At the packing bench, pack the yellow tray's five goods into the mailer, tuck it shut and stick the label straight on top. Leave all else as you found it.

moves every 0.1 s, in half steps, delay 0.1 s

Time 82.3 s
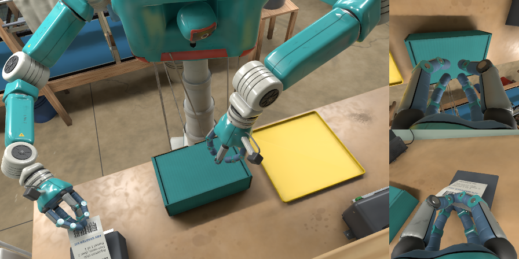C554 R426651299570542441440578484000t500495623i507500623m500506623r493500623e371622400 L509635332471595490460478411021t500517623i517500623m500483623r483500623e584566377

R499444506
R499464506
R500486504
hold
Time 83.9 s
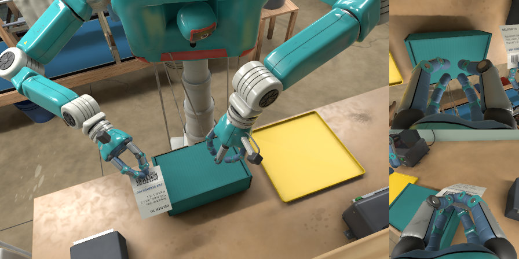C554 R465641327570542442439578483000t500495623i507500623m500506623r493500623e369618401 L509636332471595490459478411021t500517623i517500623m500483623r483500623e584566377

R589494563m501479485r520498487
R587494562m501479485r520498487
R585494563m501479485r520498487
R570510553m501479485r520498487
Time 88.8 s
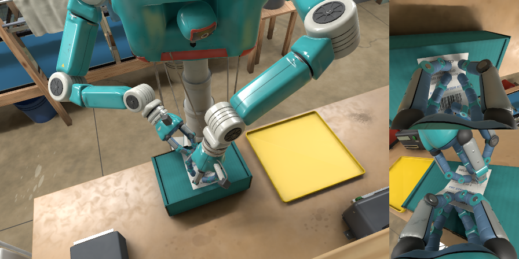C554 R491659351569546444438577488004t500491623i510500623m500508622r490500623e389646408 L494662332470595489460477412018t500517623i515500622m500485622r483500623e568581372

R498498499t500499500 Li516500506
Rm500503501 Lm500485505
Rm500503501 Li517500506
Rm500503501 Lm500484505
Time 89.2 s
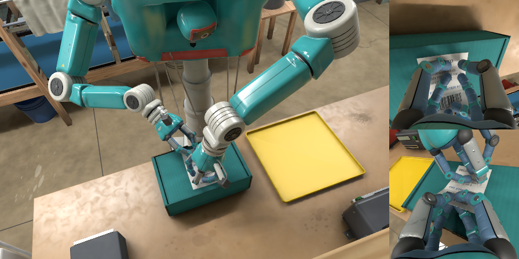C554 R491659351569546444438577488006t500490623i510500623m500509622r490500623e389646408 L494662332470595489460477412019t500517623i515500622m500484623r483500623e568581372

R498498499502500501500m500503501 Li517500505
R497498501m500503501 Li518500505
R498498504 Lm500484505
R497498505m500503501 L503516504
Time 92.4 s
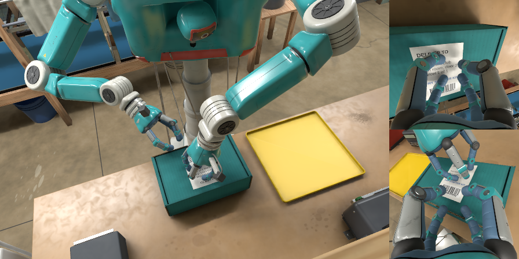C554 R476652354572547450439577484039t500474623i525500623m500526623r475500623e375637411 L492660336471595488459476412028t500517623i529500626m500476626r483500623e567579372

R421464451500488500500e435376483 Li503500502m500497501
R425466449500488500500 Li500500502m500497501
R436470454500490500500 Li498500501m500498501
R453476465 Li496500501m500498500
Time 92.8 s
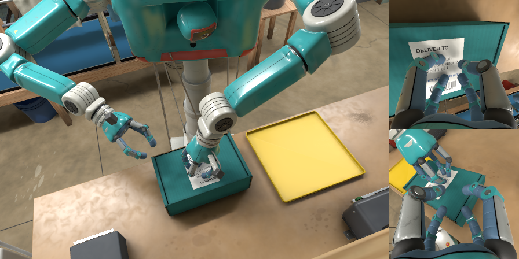C554 R460645344576547456440577478040t500473623i526500623m500527623r474500623e360610406 L491660337471595487459476412025t500517623i528500626m500478625r483500623e567578372

R475486483501498498500 Li495500500m500499500
Li495500500
L497516510i497500500m500498501
Li498500501m500498501
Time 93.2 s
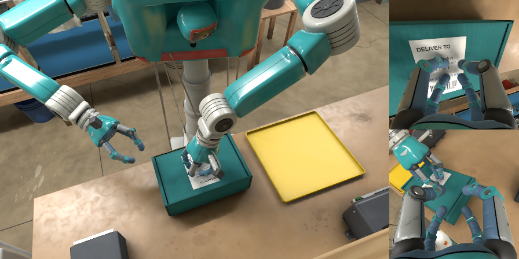C554 R455643340577547457441578478040t500473623i526500623m500527623r474500623e358599405 L492661338471595488459477412022t500517623i519500624m500482623r483500623e567579372

hold
hold
R499498502
R498498504
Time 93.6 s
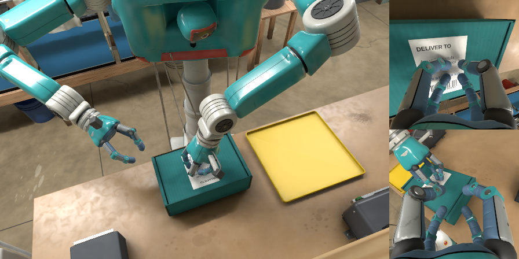C554 R455643341577547458441578478040t500473623i526500623m500527623r474500623e358600405 L492662338471595489459477411021t500517623i515500623m500483623r483500623e567579372

Li504500502
hold
Li505500502
Lm500496502
L497502505i506500502
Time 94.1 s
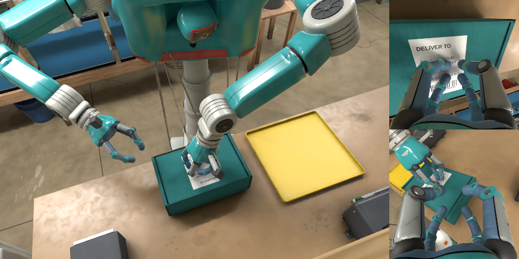C554 R455643341577547458441578478040t500473623i526500623m500527623r474500623e358599406 L492662338471595489459477411021t500517623i515500623m500483623r483500623e567579372

L497488505
L498476508i506500502m500497502
L498472513i502500500m500500501
L494480526i498500499m500502499
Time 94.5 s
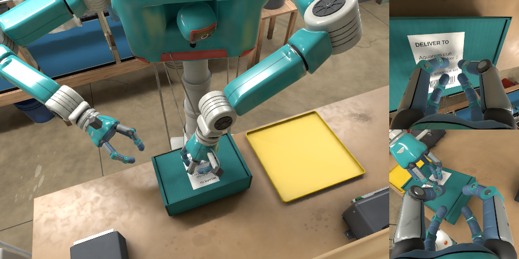C554 R455643341577547458441578478040t500473623i526500623m500527623r474500623e358599406 L491658339471595489460478411024t500517623i521500625m500480625r483500623e568576373

L489492544m500503498
L488504546i497500499
L492516534
L495524518
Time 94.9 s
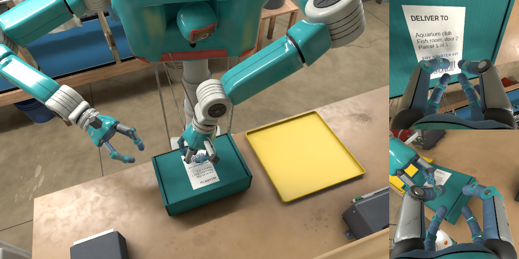C554 R455643341577547458441578478040t500473623i526500623m500527623r474500623e358599406 L489659347471595489460477411021t500517623i518500624m500483623r483500623e567574373

L498526508
L498518504
L501510503
Li503500501m500499501
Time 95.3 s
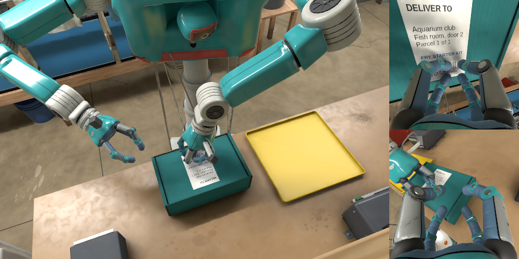C554 R455643341577547458441578478040t500473623i526500623m500527623r474500623e358599406 L489662348471595489460477411020t500517623i515500622m500484622r483500623e566576373

Li504500502m500498502
hold
L502496501i505500503
L502478501m500496503
L509454505i505500503
L518436513i501500500m500499500
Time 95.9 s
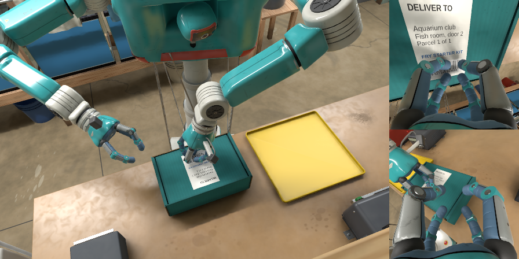C554 R455643341577547458441578478040t500473623i526500623m500527623r474500623e358600406 L489660348471595489459478411021t500517623i518500624m500482624r483500623e568573373

L537432523t500508500i507500499m500493499r492500500
L560434532t500509500i508500499m500492499r490500500e563442523
L576442536502500501500t500508500i507500499e577446530
L587454540r495500500
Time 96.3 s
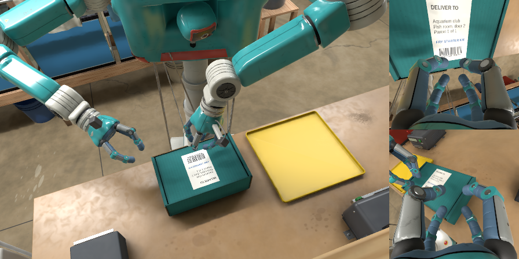C554 R455643341577547458441578478040t500473623i526500623m500527623r474500623e358599406 L499646353471595489460477411034t500524623i524500623m500477623r477500623e581561378

L582466537
L565472531
L541482521
L518490509
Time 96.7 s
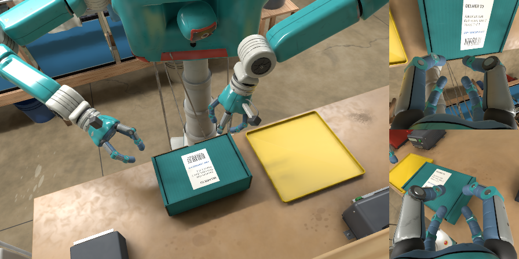C554 R455643341577547458441578478040t500473623i526500623m500527623r474500623e358599406 L514640359470595490460478411039t500526623i526500623m500474623r474500623e593557384

hold
L499498502
hold
hold
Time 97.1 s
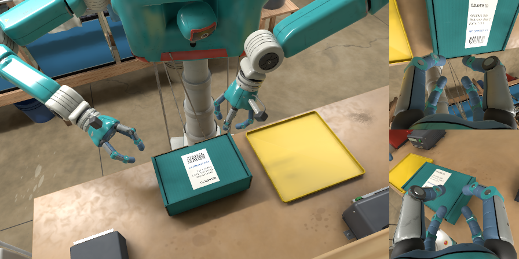C554 R455643341577547458441578478040t500473623i526500623m500527623r474500623e358599406 L516639360471595490460478411039t500526623i526500623m500474623r473500623e596556385

hold
hold
hold
hold
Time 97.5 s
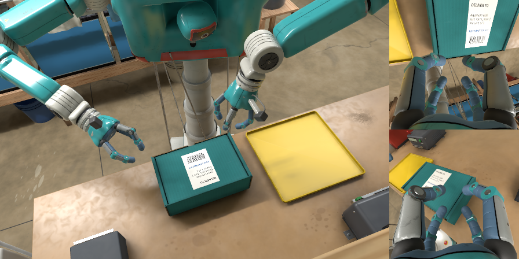C554 R455643341577547458441578478040t500473623i526500623m500527623r474500623e358599406 L516639360471595490460478411039t500526623i526500623m500474623r473500623e596556385

hold
hold
hold
hold
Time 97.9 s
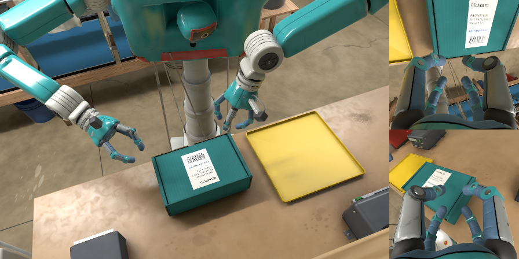C554 R455643341577547458441578478040t500473623i526500623m500527623r474500623e358599406 L516639360471595490460478411039t500526623i526500623m500474623r473500623e596556385

done
